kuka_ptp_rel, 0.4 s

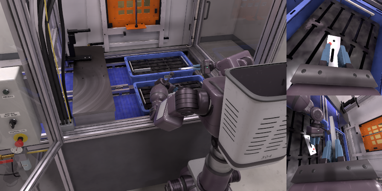R joints 29 5 -2 111 53 -72 84, 609 -48 1108, 50 82 -28, 48 0 88, 9. L joints 39 13 -17 64 70 -60 119, 702 48 876, 28 -78 -56, -94 -35 1, 23. Torso joints 275. Camera -674 629 1922, 77 -19 -60, -22 -97 1

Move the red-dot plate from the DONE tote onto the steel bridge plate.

R: GRIP(0.0)
L: PTP_REL {A1 -0.27, A2 -0.50, A3 0.04, A4 -1.37, A5 0.23, A6 0.69, A7 -1.55}
L: GRIP(75.7)
